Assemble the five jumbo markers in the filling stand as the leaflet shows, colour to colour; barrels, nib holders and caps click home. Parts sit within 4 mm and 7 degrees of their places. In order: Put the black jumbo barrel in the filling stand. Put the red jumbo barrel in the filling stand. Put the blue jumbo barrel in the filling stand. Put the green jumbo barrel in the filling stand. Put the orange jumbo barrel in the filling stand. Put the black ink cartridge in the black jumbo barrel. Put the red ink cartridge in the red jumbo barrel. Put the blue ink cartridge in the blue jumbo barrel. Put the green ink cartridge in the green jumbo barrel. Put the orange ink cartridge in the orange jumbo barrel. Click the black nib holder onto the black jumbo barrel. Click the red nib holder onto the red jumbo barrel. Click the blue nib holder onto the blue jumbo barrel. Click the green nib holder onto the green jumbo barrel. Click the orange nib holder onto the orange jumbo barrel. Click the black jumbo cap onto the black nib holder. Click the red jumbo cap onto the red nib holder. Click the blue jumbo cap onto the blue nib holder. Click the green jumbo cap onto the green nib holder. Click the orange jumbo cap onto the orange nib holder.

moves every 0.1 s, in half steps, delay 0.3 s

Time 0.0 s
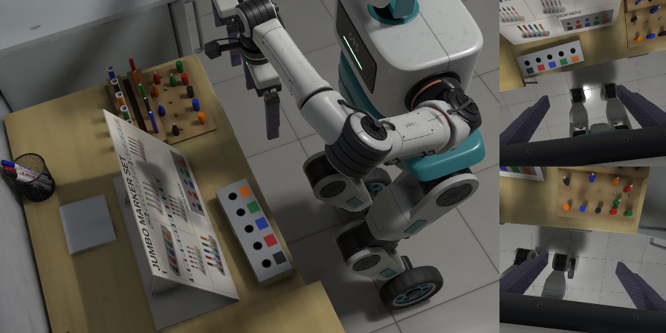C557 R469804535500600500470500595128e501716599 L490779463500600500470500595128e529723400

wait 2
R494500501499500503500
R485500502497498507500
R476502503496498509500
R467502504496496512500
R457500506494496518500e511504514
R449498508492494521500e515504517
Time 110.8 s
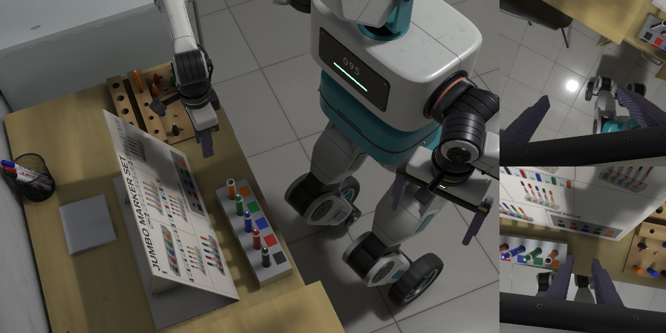C557 R452815470500600498461502592034e442750546 L566779394499600500416499554128e631747378

R443506582
R442506581
R440504582
R441504583503502501500
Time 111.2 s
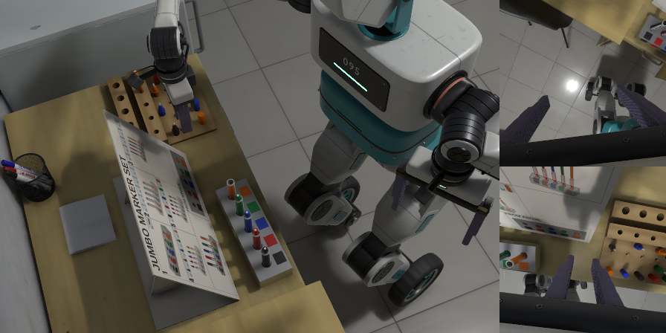C557 R441816486500600499462501593034e445753560 L566779394499600500416500554128e631747378

R441506583
R443506582500502500500
R442506581500502500500
R440506582503502501500
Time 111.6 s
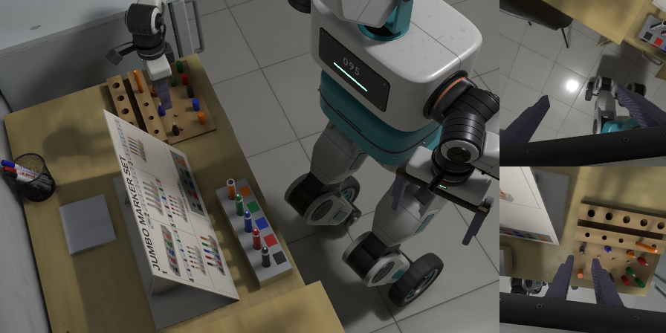C557 R426817507500600500463500593034e452758577 L566779394499600500416499554128e631747378

R445506578503502501500
R450508571501502502500
R461510555
R474510535
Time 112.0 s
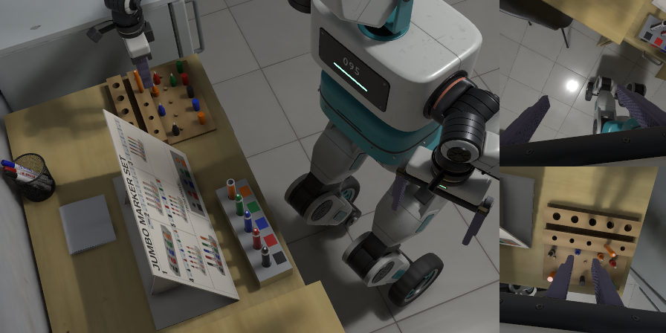C557 R413818525501600500465501594034e457761586 L566779394499600500416500554128e631747378

R487506517
hold
R498502501
hold
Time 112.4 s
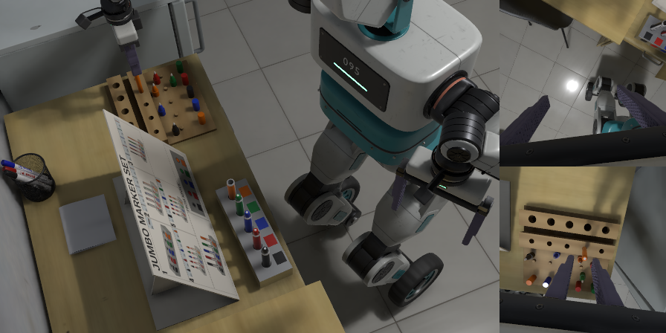C557 R407820534500600500465500594034e459762588 L566779394500600500416500554128e631747378

R500500500
R502502499
R500510500
R500520500
R499528498e502498499
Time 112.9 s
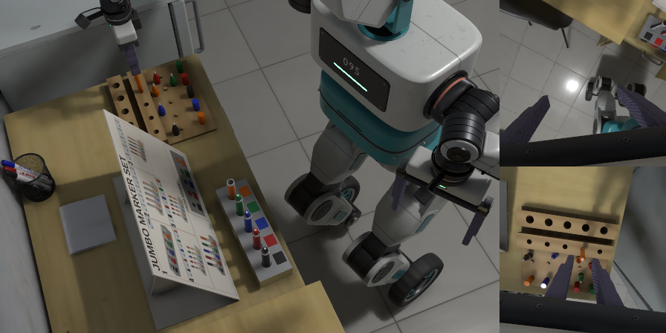C557 R407820534500600500465500594034e459762588 L566779394500600500416500554128e631747378

R500528500e503496501
R500520500
R500512500
R500506500
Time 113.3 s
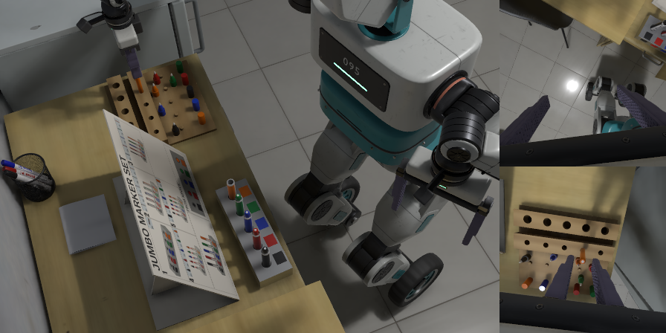C557 R407825534500600500465500594034e459762588 L566779394500600500416500554128e631747378

hold
hold
R500500500500500500475
hold
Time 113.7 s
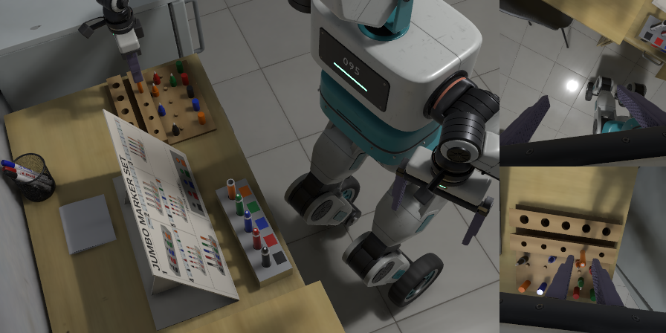C557 R407828534500600500465500594034e459762588 L566779394500600500416500554128e631747378

hold
hold
hold
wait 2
R500500500500500500497
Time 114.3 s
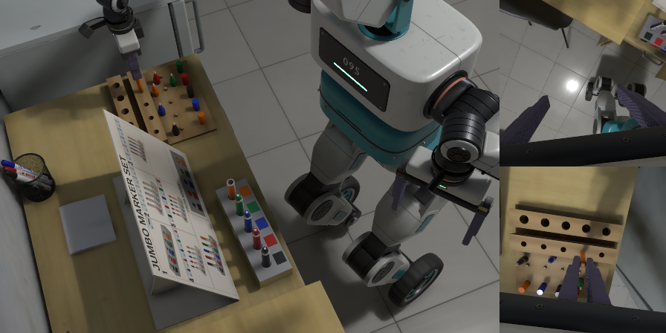C557 R407828534500600500465500594011e459762588 L566779394500600500416500554128e631747378

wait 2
R500486500
R500470500
R502446499
R502422496
R508408490
R517404482
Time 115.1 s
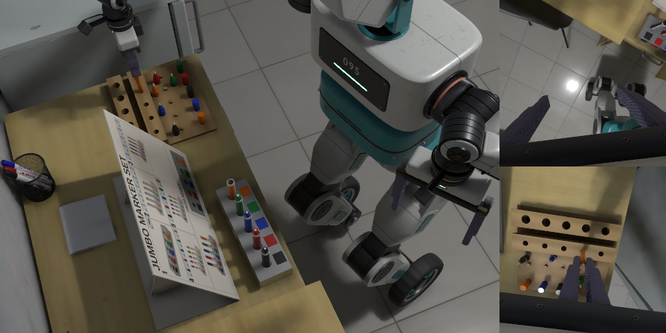C557 R407823534500600500465500594011e459761588 L566779394500600500416500554128e631747378

R532410468
R546422453
R558444441502498499500
R565464430e485474472
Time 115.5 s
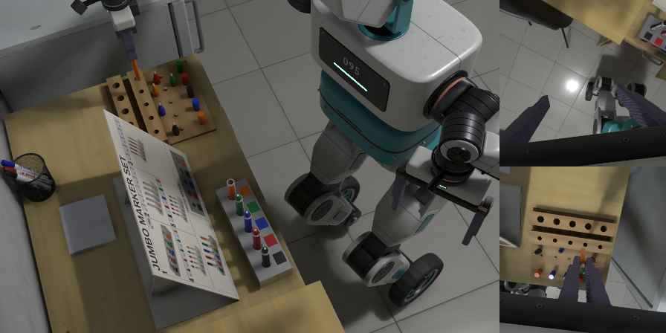C557 R409805532500600500465500594011e458758586 L566779394500600500416500554128e631747378

R568478423e485470467
R566486420499498498500
R565494418
R564500414499498498500
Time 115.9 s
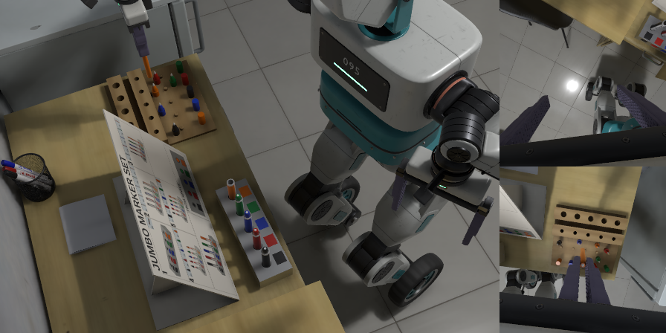C557 R423791517499600501464499593011e453751578 L566779394500600500416500554128e631747378

R561504413
R560506414499498498500
R560510414e483476431
R558510410497498499500e487474426
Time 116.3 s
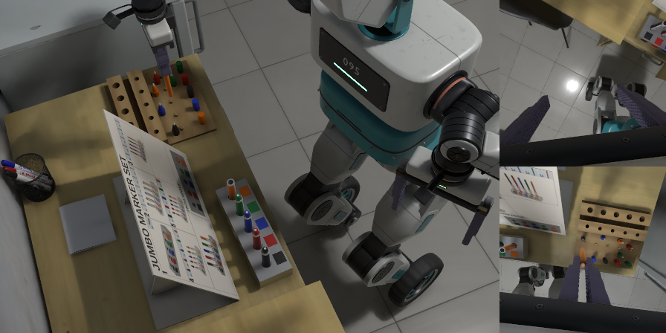C557 R437790498499600501463499593011e448747566 L566779394500600500416500554128e631747378

R556510412e491478421
R557512413499498498500e494484414
R557512413499496498500e499486411
R557512413e505486412
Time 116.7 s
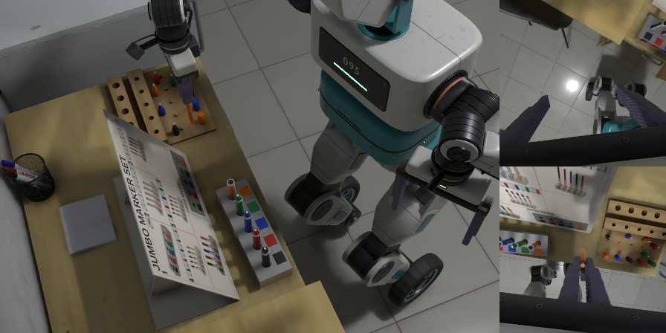C557 R451792479500600501462499592011e445741549 L566779394500600500416500554128e631747378

R554514420498498501500
R546514429
R531512451
R517510471
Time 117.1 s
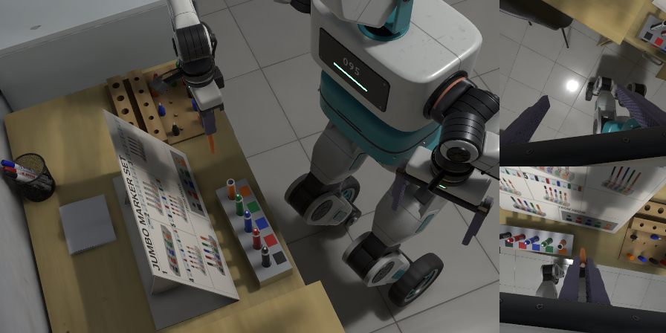C557 R462795461500600501460499592011e445739533 L566779394500600500416500554128e631747378

R507506489
hold
R500500500
hold
